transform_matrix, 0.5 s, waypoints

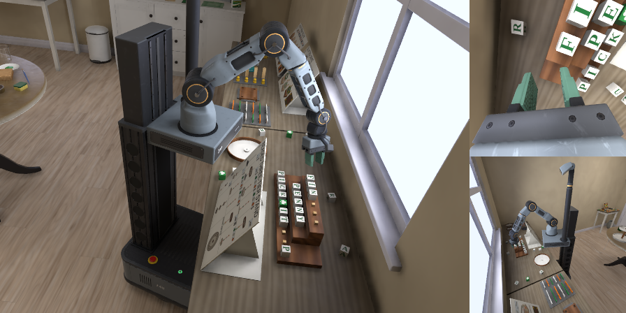R 522 115 152, 19 -18 -97, -67 -74 1, 39. Base. Camera 568 -1042 959, -25 76 -60, 92 38 10
matrix: 0.716 -0.673 0.185 0.522 -0.649 -0.739 -0.181 0.115 0.259 0.009 -0.966 0.152; gripper: 0.039
base: 0.000 0.000 0.000

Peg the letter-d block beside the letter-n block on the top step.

matrix: 0.989 0.096 0.112 0.504 0.096 -0.995 0.009 0.201 0.113 0.002 -0.994 0.138
